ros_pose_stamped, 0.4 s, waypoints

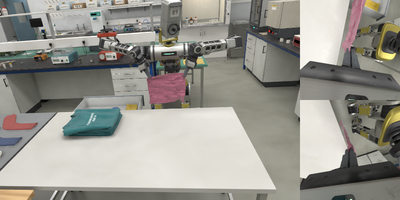R 285 -143 1059, -14 38 -91, -99 0 15, 2. L 286 109 1060, -14 -38 -92, -99 -1 15, 2. Base. Camera 1770 46 1571, -90 -12 -42, -9 99 -8
right_pose: {position: {x: 0.2853, y: -0.1427, z: 1.0592}, orientation: {x: -0.681, y: 0.703, z: 0.189, w: 0.082}}
right_gripper: {position: 0.0023}
left_pose: {position: {x: 0.2856, y: 0.1088, z: 1.0597}, orientation: {x: 0.704, y: -0.680, z: 0.084, w: 0.187}}
left_gripper: {position: 0.0019}
base: {forward: 0.0000, left: 0.0000, turn_left: 0.000}

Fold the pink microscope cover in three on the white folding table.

right_pose: {position: {x: 0.2792, y: -0.1431, z: 0.9980}, orientation: {x: -0.673, y: 0.706, z: 0.214, w: 0.052}}
right_gripper: {position: 0.0000}
left_pose: {position: {x: 0.2794, y: 0.1087, z: 0.9976}, orientation: {x: 0.707, y: -0.672, z: 0.056, w: 0.213}}
left_gripper: {position: 0.0000}
base: {forward: 0.0001, left: 0.0000, turn_left: 0.000}
